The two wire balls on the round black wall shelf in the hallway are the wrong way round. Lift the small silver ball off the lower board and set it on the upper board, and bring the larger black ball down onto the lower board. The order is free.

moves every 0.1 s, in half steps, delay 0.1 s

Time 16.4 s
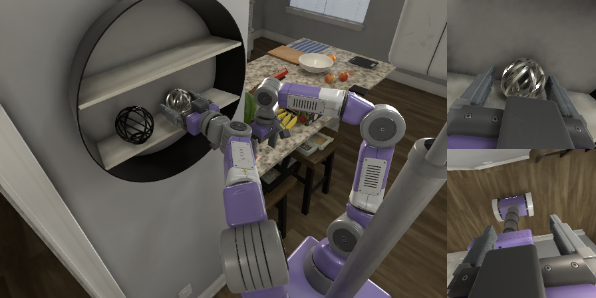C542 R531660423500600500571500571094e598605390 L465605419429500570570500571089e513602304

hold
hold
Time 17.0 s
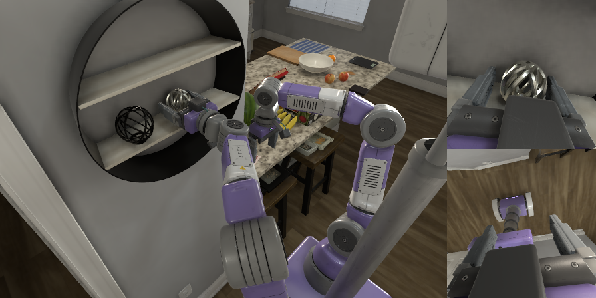C542 R531660423500600500571500570094e598605390 L464605420429500570570500571086e513602304

L500500500
L500500500500500500495
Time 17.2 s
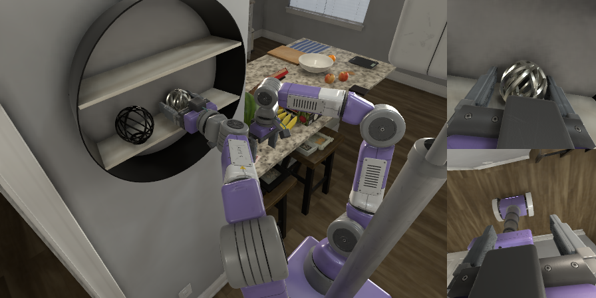C542 R531660423500600500571500570094e598605390 L464605420429500570570500571081e513602304

hold
L500500500500500500495
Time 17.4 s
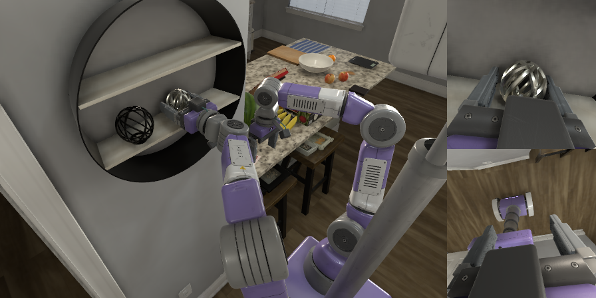C542 R531660423500600500571500570094e598605390 L464605420429500570570500571076e513602304

hold
L500500500500500500495
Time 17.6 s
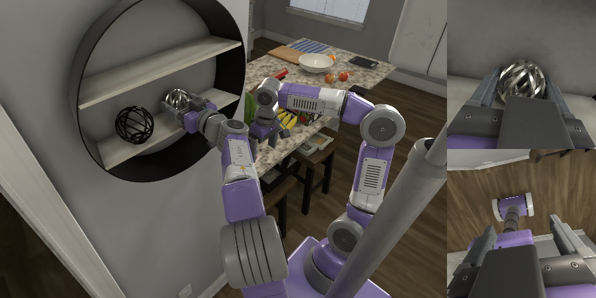C542 R531660423500600500571500570094e598605390 L464605420429500570570500571071e513602304

hold
L500500500500500500495
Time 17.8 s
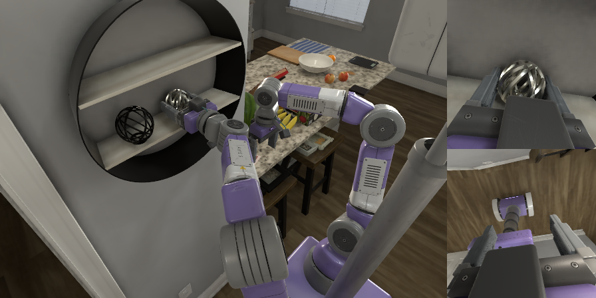C542 R531660423500600500571500570094e598605390 L464605420429500570570500571070e513602304

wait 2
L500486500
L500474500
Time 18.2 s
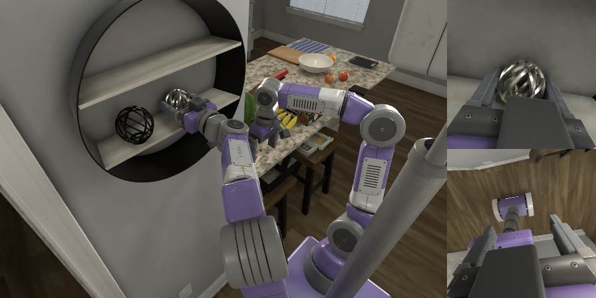C542 R531660423500600500571500570094e598605390 L464605420429500570570500571070e513602304

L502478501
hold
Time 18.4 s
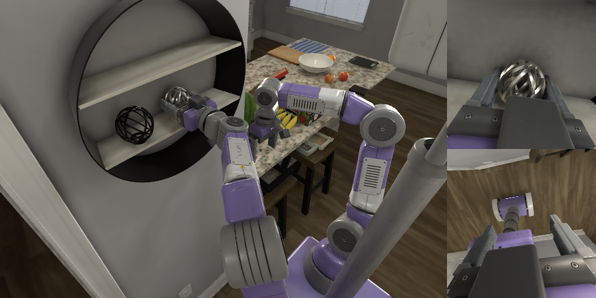C542 R531660423500600500571500570094e598605390 L464602420429500570570500571071e513602304

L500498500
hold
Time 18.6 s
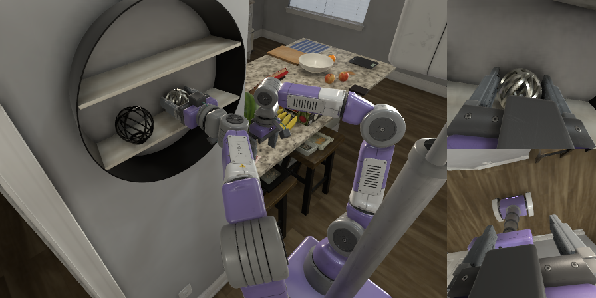C542 R531660423500600500571500570094e598605390 L464602420429500570570500571072e513602304

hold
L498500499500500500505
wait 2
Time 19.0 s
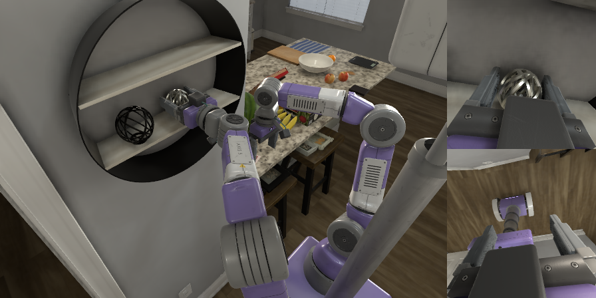C542 R531660423500600500571500570094e598605390 L464602420429500570570500571073e513602304

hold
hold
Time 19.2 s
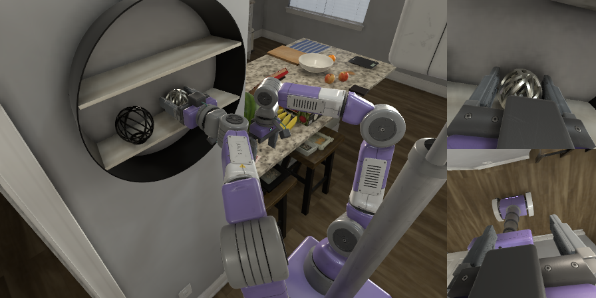C542 R531660423500600500571500570094e598605390 L464602420429500570570500571071e513602304

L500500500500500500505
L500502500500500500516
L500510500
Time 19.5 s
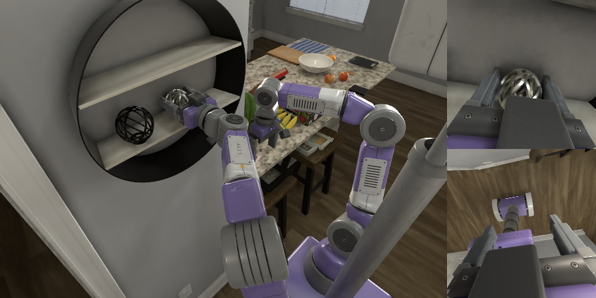C542 R531660423500600500571500570094e598605390 L464602420429500570570500571071e513602304

L500518500
L500524500
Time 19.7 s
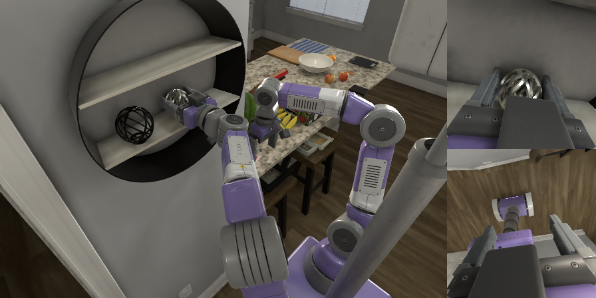C542 R531660423500600500571500570094e598605390 L464603420429500570570500571079e513602304

L500514500
hold
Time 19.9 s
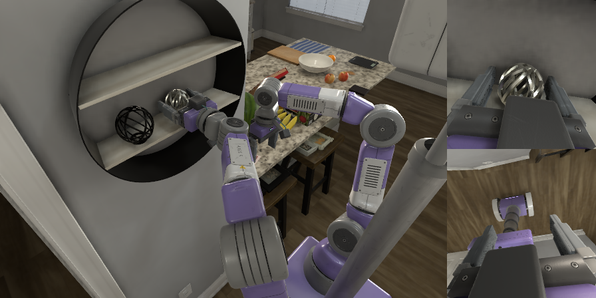C542 R531660423500600500571500570094e598605390 L464605420429500570570500571087e513602304

L502502501
hold
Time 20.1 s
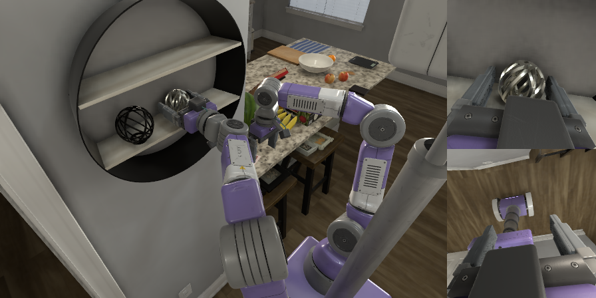C542 R531660423500600500571500571094e598605390 L464605420429500570570500571087e513602304

hold
L500500500500500500495
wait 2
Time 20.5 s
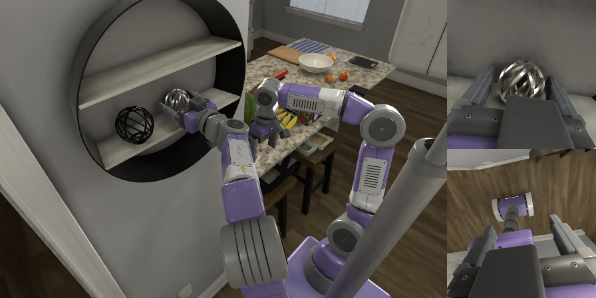C542 R531660423500600500571500570094e598605390 L464605420429500570570500571087e513602304

hold
L500500500500500500495
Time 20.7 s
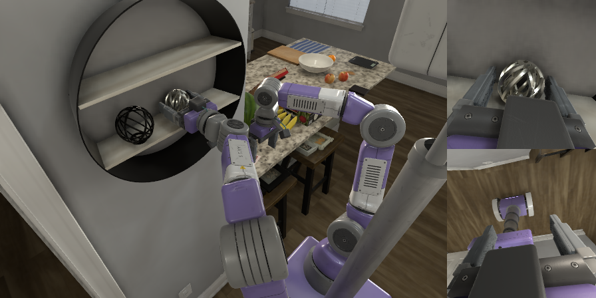C542 R531660423500600500571500570094e598605390 L464605420429500570570500571082e513602304

hold
L500500500500500500495
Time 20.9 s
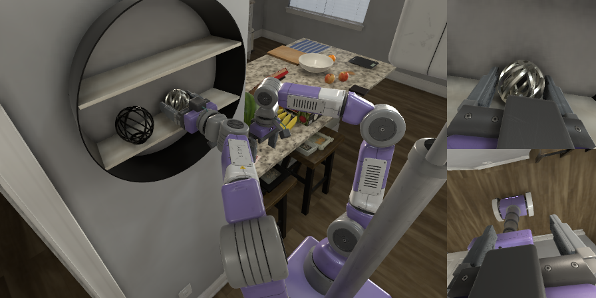C542 R531660423500600500571500570094e598605390 L464605420429500570570500571077e513602304

hold
L500500500500500500495
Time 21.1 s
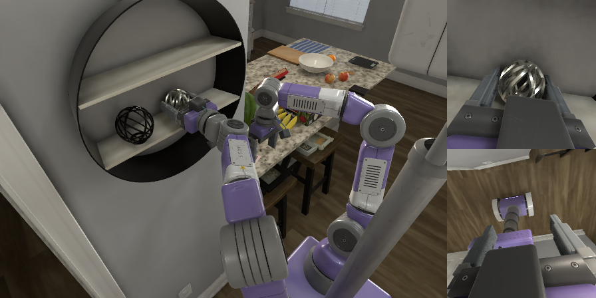C542 R531660423500600500571500570094e598605390 L464605420429500570570500571072e513602304

hold
hold
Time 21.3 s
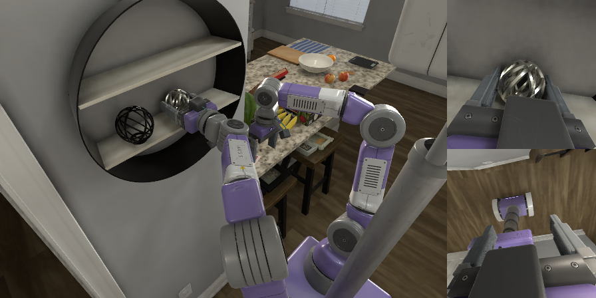C542 R531660423500600500571500570094e598605390 L464605420429500570570500571070e513602304

hold
L500500500500500500495
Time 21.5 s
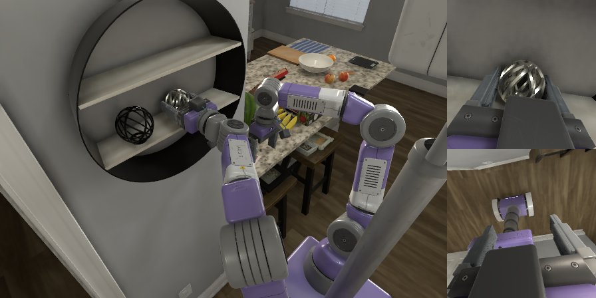C542 R531660423500600500571500570094e598605390 L464605420429500570570500571070e513602304

hold
hold
L500486500
